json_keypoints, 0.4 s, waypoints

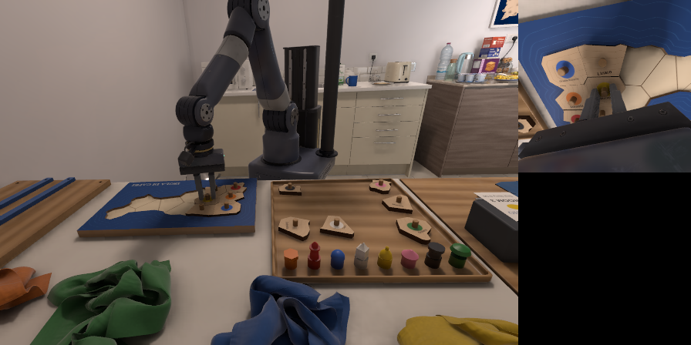R 480 -32 843, 0 0 -100, 58 -81 0, 22. Base. Camera 944 394 1170, -80 -45 -40, -47 88 -4
{"arm": {"points": [480.4, -32.5, 963.4, 467.8, -15.6, 843.4, 491.9, -49.4, 843.3]}, "base": [0.0, 0.0, 0.000]}

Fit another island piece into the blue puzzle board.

{"arm": {"points": [481.3, -21.1, 986.6, 466.1, -0.5, 866.7, 495.4, -41.6, 866.5]}}
